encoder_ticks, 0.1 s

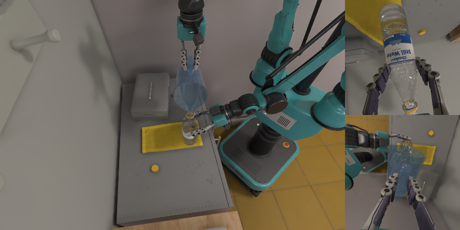R joints 10 17 73 1 90 121, 544 -268 422, 1 1 -100, 75 -66 -1, 22. L joints -32 31 147 5 27 -5, 608 -200 159, 73 -51 -45, 57 82 -1, 62. Torso joints 119. Camera 921 115 868, -34 -47 -81, -76 65 -6
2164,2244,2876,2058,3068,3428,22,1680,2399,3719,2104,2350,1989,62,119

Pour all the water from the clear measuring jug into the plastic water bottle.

2157,2253,2868,2046,3074,3436,0,1679,2398,3718,2104,2349,1989,61,119
